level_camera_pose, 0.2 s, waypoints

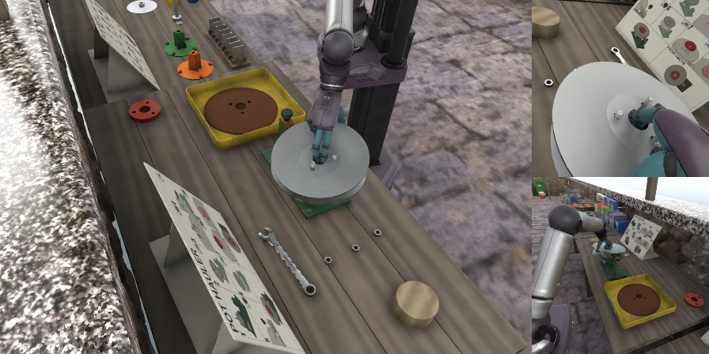R 185 762 839, 24 97 3, -49 15 -86, 95, tips 17 11 110, 21 123 115, 4 119 116, -10 41 61, -21 40 56. Base. Camera 1674, 1 73 68, 100 -1 0
R546690460524597503451515414095t500500500i500500500m500500500r500500500l500500500 B500500500

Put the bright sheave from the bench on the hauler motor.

R546694460492599489447487417095t500503499i502501499m500504500r500499500l500500502
